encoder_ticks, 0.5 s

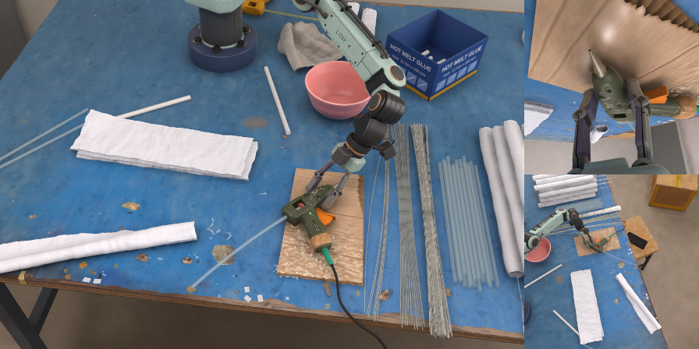R joints 17 85 -16 33 39 67 55, 423 -310 29, -31 -42 -85, 92 -37 -16, 32. Camera 656 -923 786, -34 58 -74, 86 51 0
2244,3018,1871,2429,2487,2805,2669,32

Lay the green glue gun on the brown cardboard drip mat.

2245,3020,1872,2427,2486,2805,2670,47
